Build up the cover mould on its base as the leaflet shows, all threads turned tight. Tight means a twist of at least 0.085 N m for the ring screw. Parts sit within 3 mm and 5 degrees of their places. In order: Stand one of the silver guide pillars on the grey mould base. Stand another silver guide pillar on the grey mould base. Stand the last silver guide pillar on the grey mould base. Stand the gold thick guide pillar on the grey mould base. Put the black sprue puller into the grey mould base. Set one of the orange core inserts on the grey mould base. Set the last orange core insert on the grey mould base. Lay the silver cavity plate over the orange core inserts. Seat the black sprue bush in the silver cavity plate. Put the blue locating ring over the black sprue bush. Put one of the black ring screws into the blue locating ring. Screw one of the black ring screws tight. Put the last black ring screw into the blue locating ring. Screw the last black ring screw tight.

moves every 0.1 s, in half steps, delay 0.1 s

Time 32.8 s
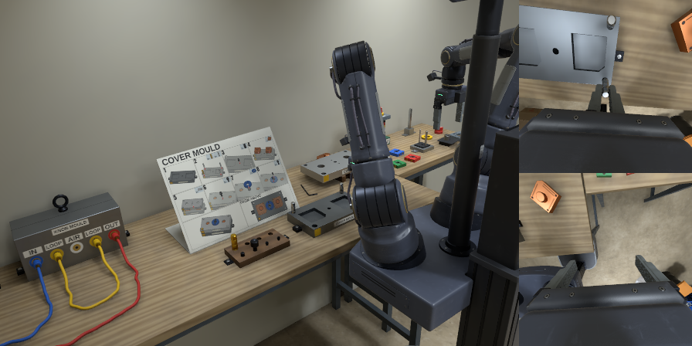C524 R658624607500600500584500554110e677543534 L577661564500600500584500555013e556547513

hold
hold
L498502496
L498506496500502500500
L498516496
L500526497
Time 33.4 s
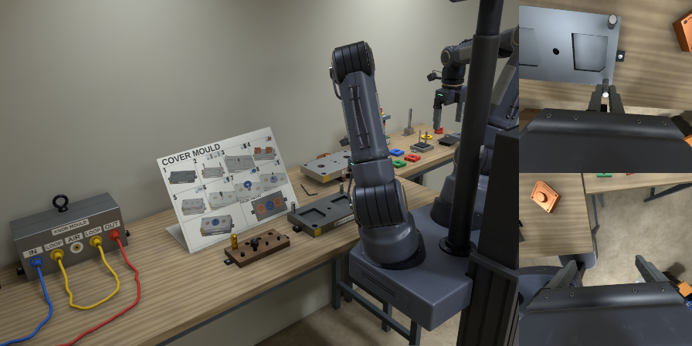C524 R658623607500600500584500554110e676543534 L577661564500600500584500554013e556547513

L500532497
L498532496
L498518496
hold
L498500499500500500500
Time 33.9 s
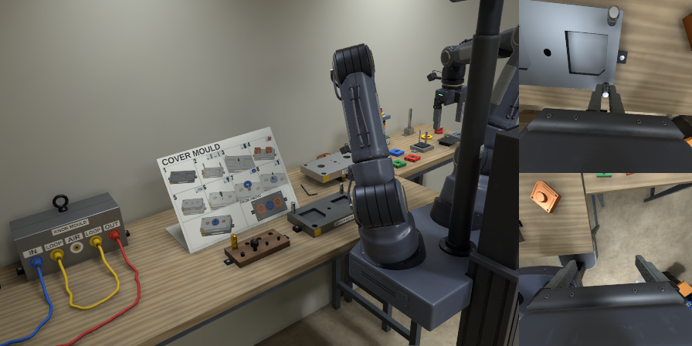C524 R658624607500600500584500554110e676543534 L577668564500600500584500554013e557549517

hold
L498500499500500500514
hold
hold
hold
hold
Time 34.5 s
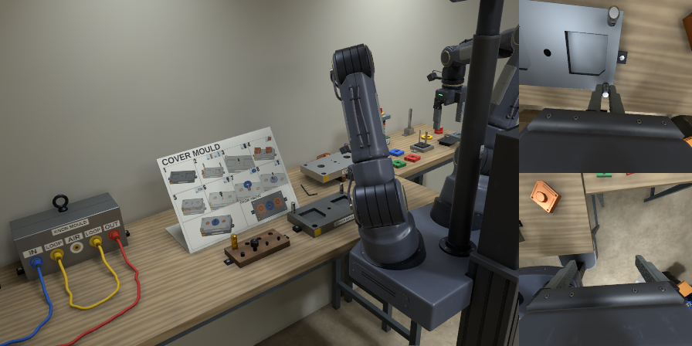C524 R658624607500600500584500554110e677543534 L577668564501600499584500554014e557549518

hold
hold
hold
L500476497
L495452493500500500509
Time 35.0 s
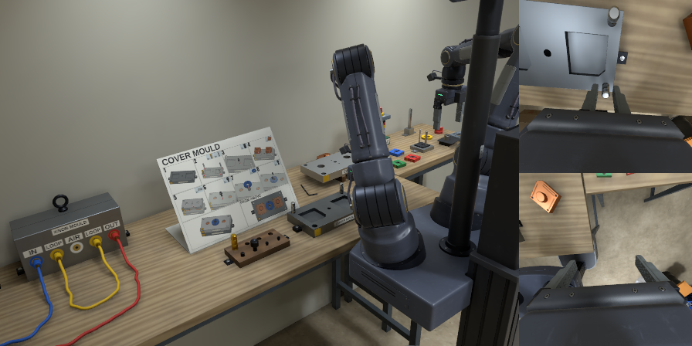C524 R658623607500600500584500554110e676543534 L577668564500600499584500554027e557549518

L470438483
L438444468
L412466459
L400484451
L397496449
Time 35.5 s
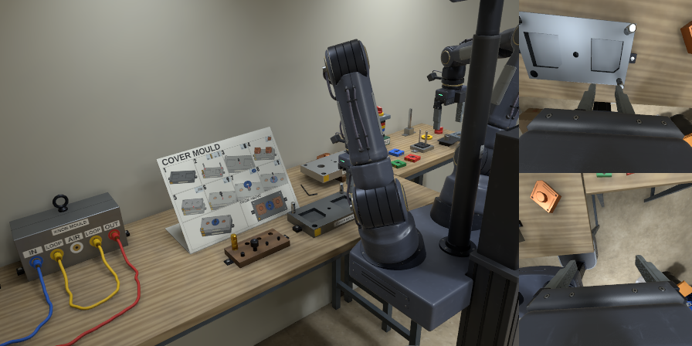C524 R658623607500600500584500554110e676543534 L567656559500600500584500554036e549545504

L394498449
L397498451
L398500450
L395500450
L398500450
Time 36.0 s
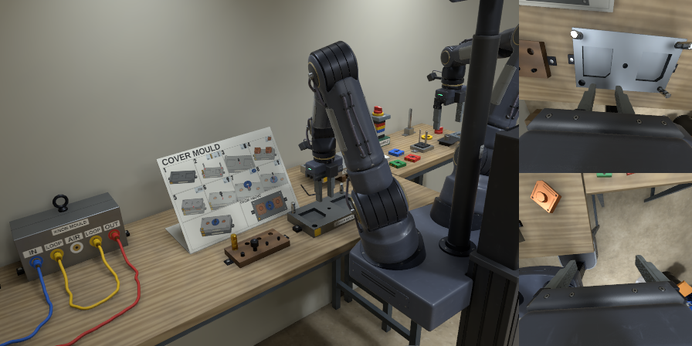C524 R658623607500600500584500554110e677543534 L540656546501600500584500554036e539544489

L400498451
L397498451
L397498451
L395500450502498501500
L397500451
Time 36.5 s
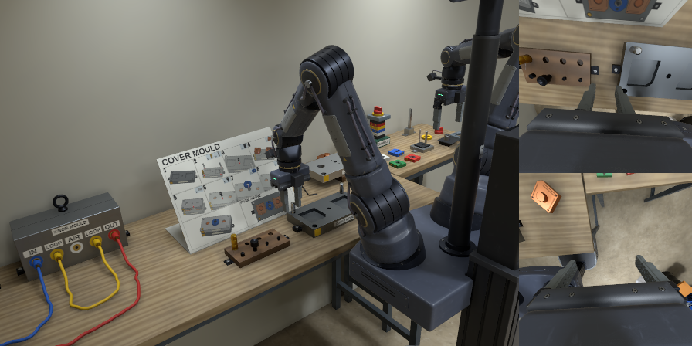C524 R658623607500600500584500554110e677543534 L513656534501600500584500554036e535545481

L395500450
L397498451
L400500451
L403506454
L413516457
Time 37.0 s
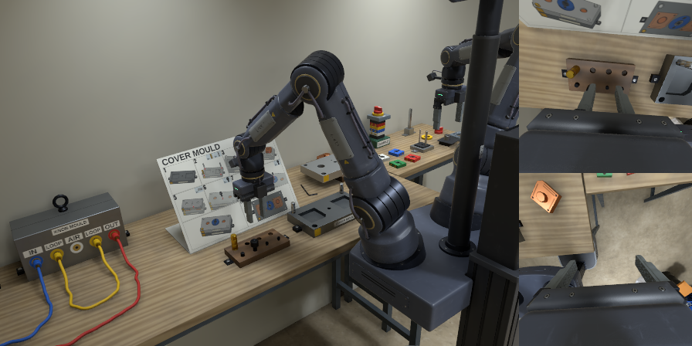C524 R658623607500600500584500554110e676543534 L487656522501600500584499555036e529547480

L434536467
L460550479
L482552490
L494540498
L503522500
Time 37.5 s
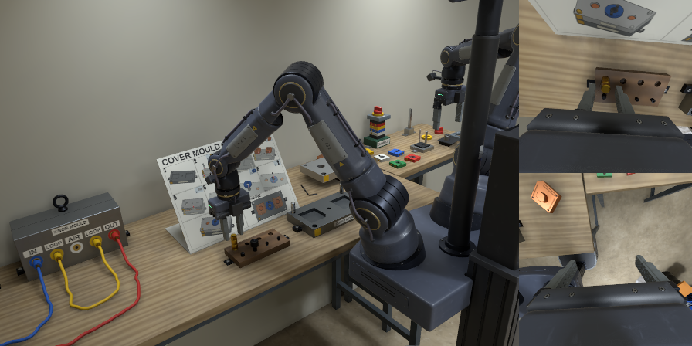C524 R657623607500600500584500554110e677543534 L472665515501600500584499555036e520552486

hold
hold
L501498498
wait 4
L503498500
hold
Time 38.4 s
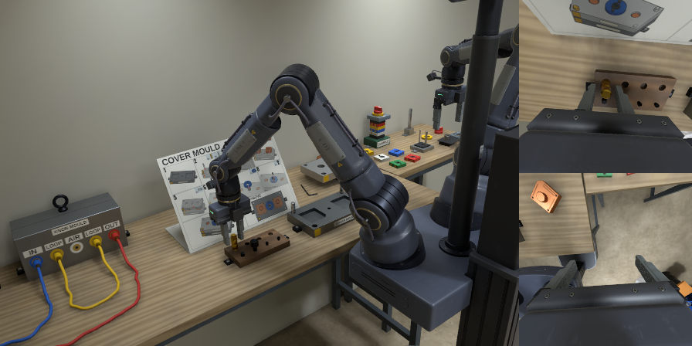C524 R657623607500600500584500554110e676543534 L472668515500600500584500555036e519553487

hold
hold
L503500500
L503498500500502503464
hold
L501498498
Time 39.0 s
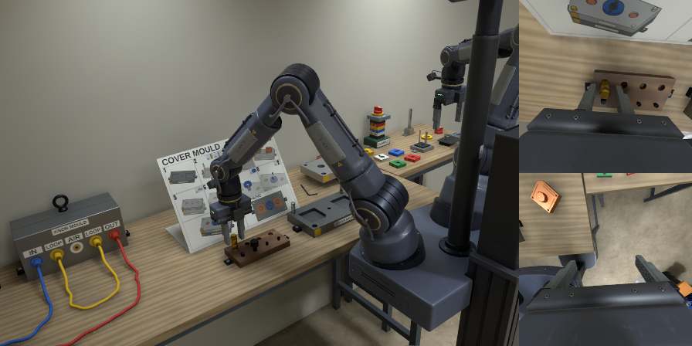C524 R657623607500600500584500554110e676543534 L472668515499600500584500554036e519553487

hold
hold
hold
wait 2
L501490498
L501478498
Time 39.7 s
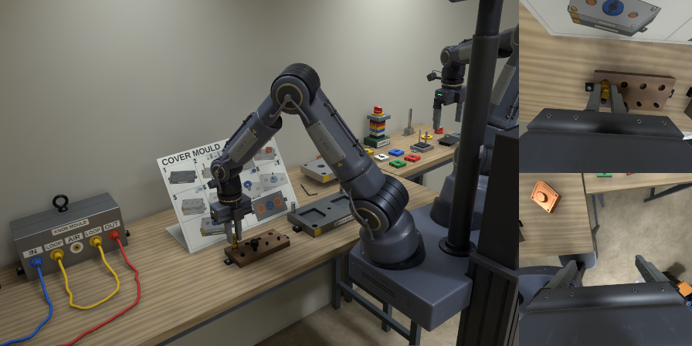C524 R657623607500600500584500554110e676543534 L472668515499600500584501554017e519553487

L501458498
L507446501
L533436510
L565440519
L592456528
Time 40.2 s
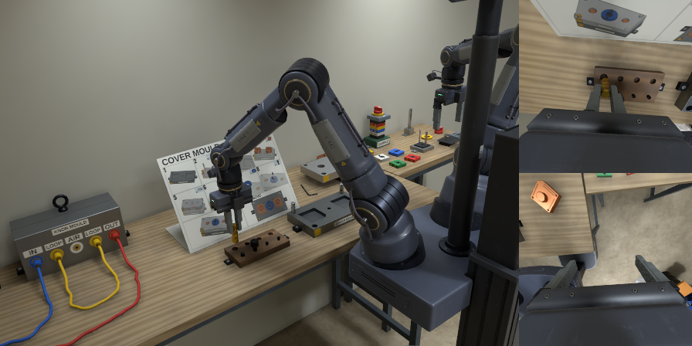C524 R657623606500600500584500554110e677543534 L474658516499600500584501554017e525549482

L605478531
L611494534500500497500
L609498532
L609498535
L606498533
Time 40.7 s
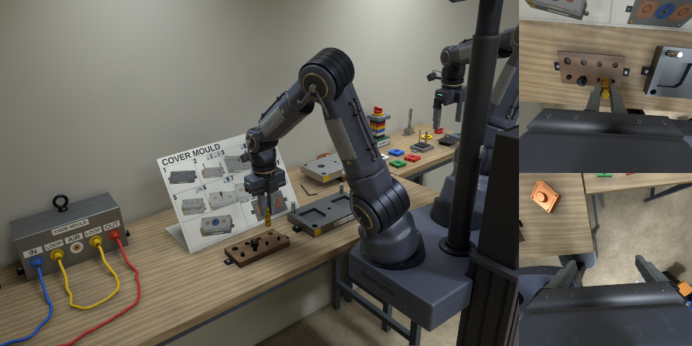C524 R657623607500600500584500554110e677543534 L500653524500600500584500554017e535545474

L606500533
L605506531
L596518529
L577528524
L549534513501498498500
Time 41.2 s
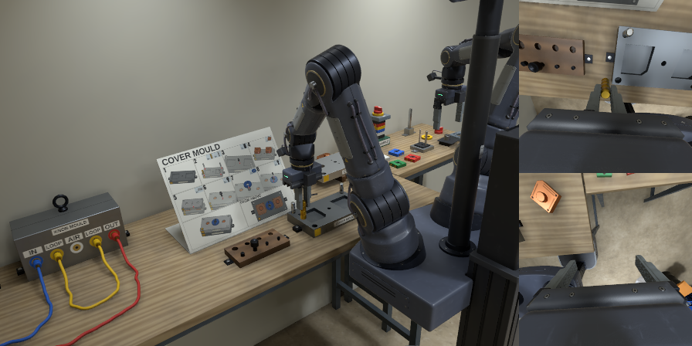C524 R658623607500600500584500554110e676543534 L526654533499600500584501554017e537544475

L522532505
L507522501
L501506498
hold
hold
